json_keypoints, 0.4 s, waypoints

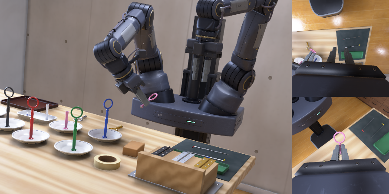R 508 -33 924, -52 45 -73, 66 75 -1, 6. L 464 132 1031, 0 0 -100, 26 97 0, 25. Camera 1753 424 1223, -92 -34 -21, -36 92 12
{"right": {"points": [570.7, -86.3, 1011.7, 499.8, -42.6, 924.3, 517.0, -23.0, 924.1]}, "left": {"points": [463.8, 132.3, 1151.0, 469.7, 153.9, 1031.0, 458.2, 110.5, 1031.0]}}

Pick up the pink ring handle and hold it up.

{"right": {"points": [553.2, -119.0, 986.8, 499.1, -28.7, 928.3, 517.4, -20.1, 928.3]}, "left": {"points": [465.8, 127.7, 1150.5, 471.9, 149.4, 1030.5, 460.3, 106.0, 1030.5]}}
